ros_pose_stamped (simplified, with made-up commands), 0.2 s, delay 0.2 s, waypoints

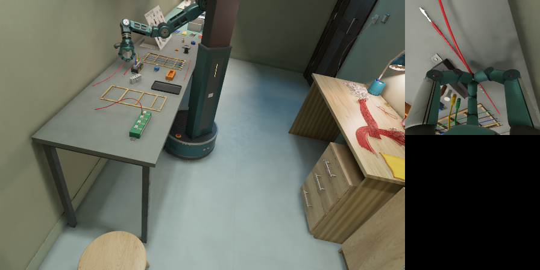R 206 516 853, 0 0 -100, 95 -30 0, 5, tips 0 -9 137, 11 6 137, -10 6 136. Base. Camera -1385 1210 1620, 55 -55 -62, -60 -78 16
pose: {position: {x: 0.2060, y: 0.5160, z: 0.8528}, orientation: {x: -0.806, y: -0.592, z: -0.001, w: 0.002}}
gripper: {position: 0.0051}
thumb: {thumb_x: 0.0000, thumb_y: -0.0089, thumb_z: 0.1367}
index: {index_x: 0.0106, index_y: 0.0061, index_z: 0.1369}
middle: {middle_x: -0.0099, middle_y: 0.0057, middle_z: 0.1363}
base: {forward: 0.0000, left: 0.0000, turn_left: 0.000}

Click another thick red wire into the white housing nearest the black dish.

pose: {position: {x: 0.2058, y: 0.5156, z: 0.8692}, orientation: {x: -0.802, y: -0.598, z: -0.002, w: 0.003}}
gripper: {position: 0.0000}
thumb: {thumb_x: 0.0000, thumb_y: -0.0055, thumb_z: 0.1343}
index: {index_x: 0.0044, index_y: 0.0020, index_z: 0.1335}
middle: {middle_x: -0.0059, middle_y: 0.0029, middle_z: 0.1331}
